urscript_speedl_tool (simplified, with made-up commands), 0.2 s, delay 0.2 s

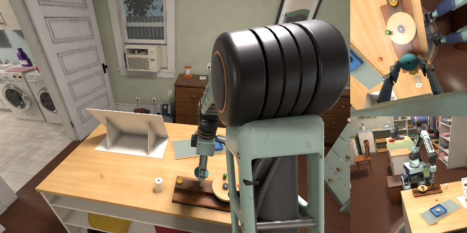R 109 526 449, 0 100 0, -17 0 -99, 56. Base. Camera 685, 0 52 85, 100 0 0

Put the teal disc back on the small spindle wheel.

speedl(in_tool([0.000, 0.000, 0.000, 0.00, 0.00, 0.00]), a=5)
rq_move(172)
set_base([0.000, 0.000, 0.00])
